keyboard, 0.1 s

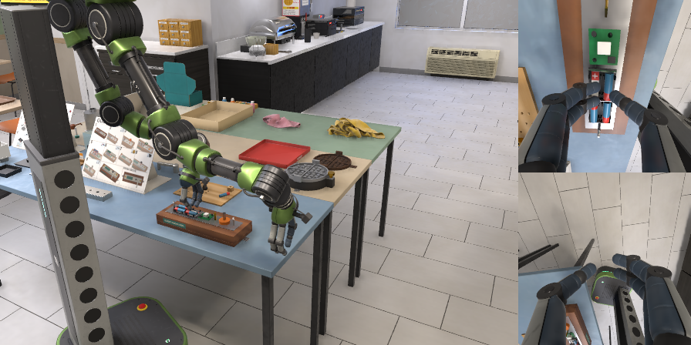R 58 708 1098, 0 100 0, -53 0 -85, 23, tips 0 -21 145, 12 19 146, -12 20 146. L -273 811 1557, 0 100 0, -52 0 -86, 12, tips 0 15 145, 12 -14 146, -12 -14 146. Base. Camera 902, -1 40 92, 100 2 0

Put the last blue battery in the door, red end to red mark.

R> a9 f3 w26 q2 x7 thumb 0 2 -1 index 0 -2 -1 middle 0 -2 -1 L> d6 r11 w20 q2 z2 thumb 0 1 0
